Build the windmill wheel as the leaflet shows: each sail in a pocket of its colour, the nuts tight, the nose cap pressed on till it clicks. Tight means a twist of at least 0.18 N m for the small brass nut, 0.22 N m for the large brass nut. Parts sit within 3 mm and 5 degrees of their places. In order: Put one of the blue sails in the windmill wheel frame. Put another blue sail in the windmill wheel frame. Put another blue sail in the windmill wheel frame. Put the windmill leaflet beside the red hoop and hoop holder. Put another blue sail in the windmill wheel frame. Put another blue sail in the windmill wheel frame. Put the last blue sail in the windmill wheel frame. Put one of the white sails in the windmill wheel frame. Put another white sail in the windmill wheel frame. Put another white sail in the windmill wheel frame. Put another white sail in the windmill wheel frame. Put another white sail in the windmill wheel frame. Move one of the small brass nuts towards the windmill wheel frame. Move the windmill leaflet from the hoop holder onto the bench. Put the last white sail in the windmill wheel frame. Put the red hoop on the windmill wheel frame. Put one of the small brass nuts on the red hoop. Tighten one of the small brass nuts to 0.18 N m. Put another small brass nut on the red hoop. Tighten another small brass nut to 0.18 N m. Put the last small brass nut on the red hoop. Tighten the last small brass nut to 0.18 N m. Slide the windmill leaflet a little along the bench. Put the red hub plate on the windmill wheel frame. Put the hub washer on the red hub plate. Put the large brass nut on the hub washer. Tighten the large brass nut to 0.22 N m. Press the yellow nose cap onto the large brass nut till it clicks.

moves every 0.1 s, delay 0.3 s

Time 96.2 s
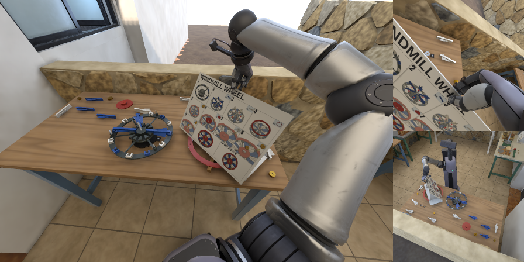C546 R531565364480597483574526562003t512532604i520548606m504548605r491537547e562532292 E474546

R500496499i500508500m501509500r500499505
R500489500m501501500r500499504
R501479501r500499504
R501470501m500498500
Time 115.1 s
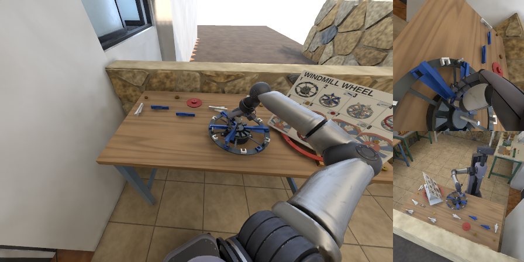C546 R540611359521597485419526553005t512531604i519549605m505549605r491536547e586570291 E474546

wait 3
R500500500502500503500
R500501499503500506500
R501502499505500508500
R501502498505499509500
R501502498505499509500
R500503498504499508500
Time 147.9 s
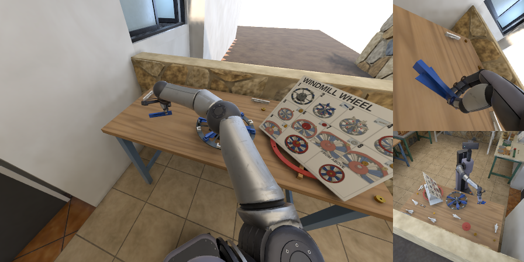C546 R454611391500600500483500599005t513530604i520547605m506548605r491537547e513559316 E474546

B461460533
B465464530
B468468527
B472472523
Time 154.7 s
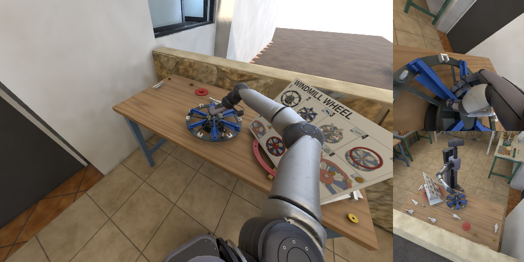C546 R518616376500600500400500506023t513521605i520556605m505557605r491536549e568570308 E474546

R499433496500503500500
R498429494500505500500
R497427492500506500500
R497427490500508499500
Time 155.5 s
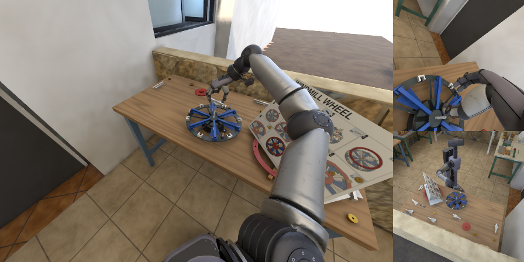C546 R517579374499600500401499513038t512513605i520565605m505565605r491534555e565559308 E474546

R492440476500522500500
R492450474500524500500
R492459473500525500500
R492468473500525500500
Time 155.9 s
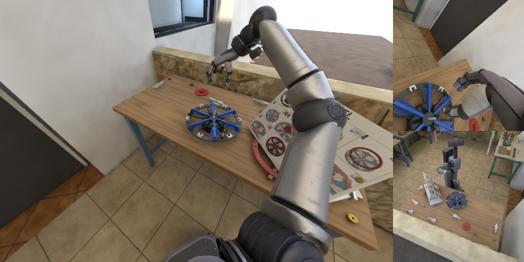C546 R516554368500600500405500533038t512513605i520565605m505565605r491534555e563548304 E474546

R492474473500524500500
R492480473500524500500
R492484473500525500500
R492489473500525500500
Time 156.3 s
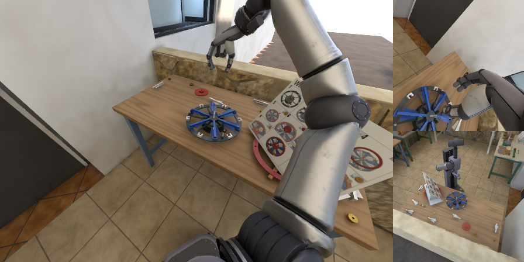C546 R513540359500600500418500558038t512513605i520565605m505565605r491534555e565542299 E474546

R492492473500524500500e507496491
R493495475500523500500
R493496478500520500500
R495498485500514500500
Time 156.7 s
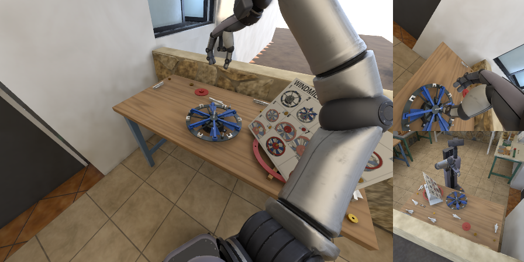C546 R511535351500600500438500578038t512513605i520565605m505565605r491534555e568540295 E474546

hold
hold
hold
hold
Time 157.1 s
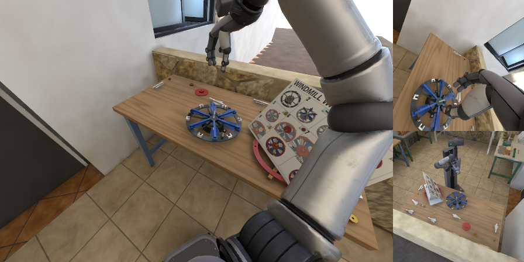C546 R509535344500600500455500590038t512513605i520565605m505565605r491534555e569539293 E474546

hold
hold
R498499499
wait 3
R499500499
B496495494
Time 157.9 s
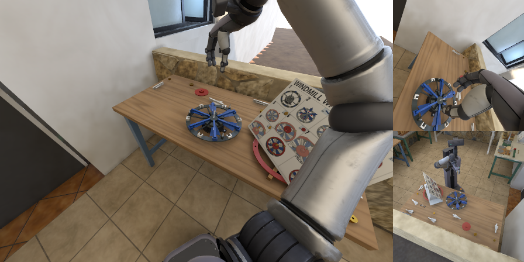C546 R509535344500600500456500590038t512513605i520565605m505565605r491534555e569539293 E474546

B488488483
B479478471
R505498497500500501500 B471470460
B463463450
B457459442
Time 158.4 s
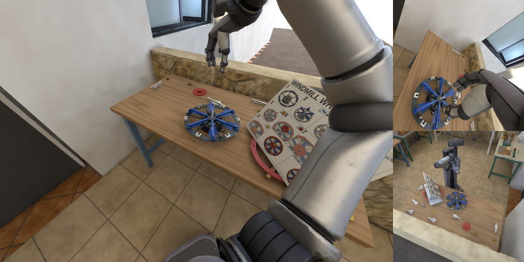C546 R509535344501600500456501590038t512513605i520565605m505565605r491534555e573539291 E474546

B453455437
B452453434
B451453433
B452454435
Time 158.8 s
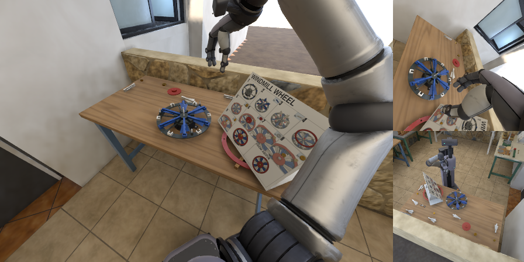C546 R509535344500600500456500590038t512513605i520565605m505565605r491534555e574539290 E474546

B455457439
B461462446
B468468455
R496500500 B475475465
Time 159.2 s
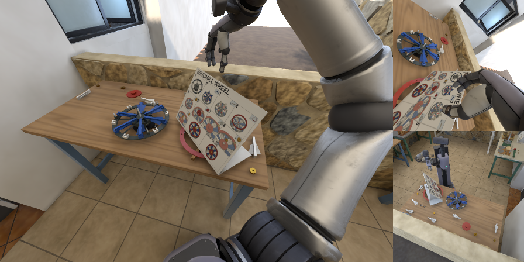C546 R509535344500600500456500590038t512513605i520565605m505565605r491534555e573539291 E474546

B484483477
B493492489
hold
hold
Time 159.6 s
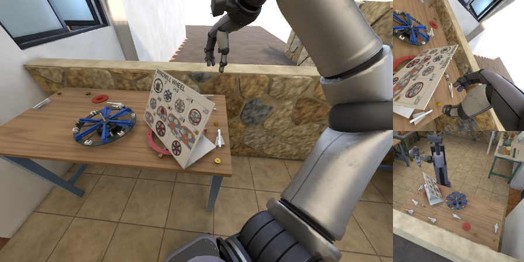C546 R508534344500600500456500590038t512513605i520565605m505565605r491534555e567539294 E474546

hold
hold
hold
hold
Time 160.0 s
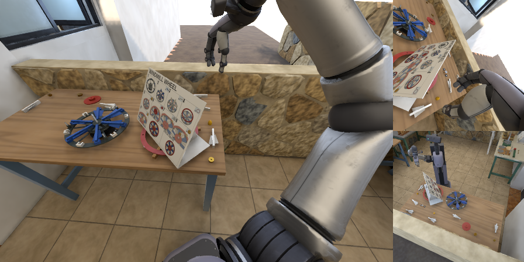C546 R509535344500600500456500590038t512513605i520565605m505565605r491534555e569539293 E474546

hold
hold
hold
R501500505500494500500
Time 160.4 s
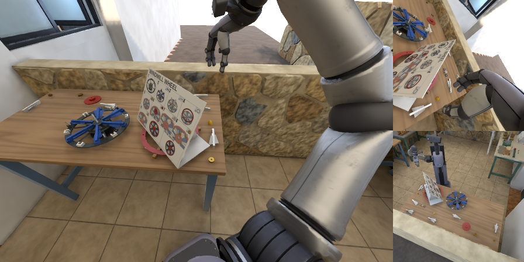C546 R509535344500600500456500590038t512513605i520565605m505565605r491534555e569539293 E474546

R503501511500488500500
R505502517500481500500
R506504520500478500500
R506506521500476500500
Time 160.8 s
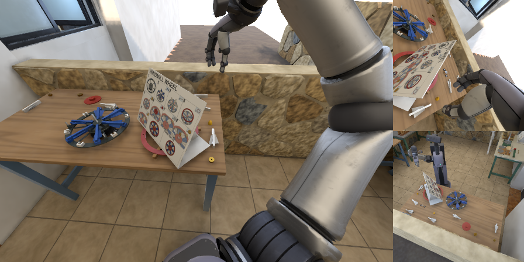C546 R509535345500600500453500589038t512513605i520565605m505565605r491534555e569539294 E474546

R506509522500476500500
R506513522501476500500
R507517522501476500500
R507522522501476500500
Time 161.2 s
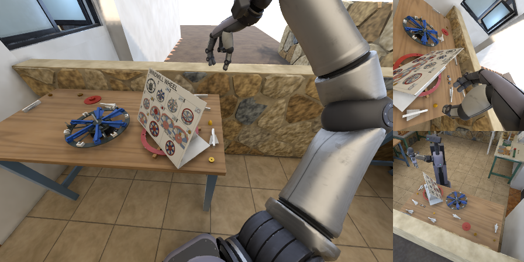C546 R512537352500600499431501572038t512513605i520565605m505565605r491534555e567541297 E474546

R507528522500475500500
R506537522500475500500
R506546521500476500500
R506555520500478500500e502526513
